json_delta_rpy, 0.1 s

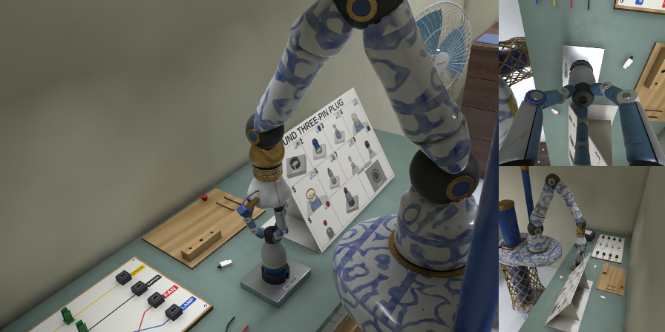R 368 102 146, 0 0 -100, 90 -43 0, 27, tips 0 -20 146, 20 11 146, -19 12 146. Base. Camera -148 714 795, 58 -63 -51, -76 -64 -8

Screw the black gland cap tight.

{"arm": {"position": {"x": -0.1, "y": 0.6, "z": -0.1}, "rotation": {"roll": 0.0, "pitch": -0.1, "yaw": -4.6}, "grip": 0.09}}
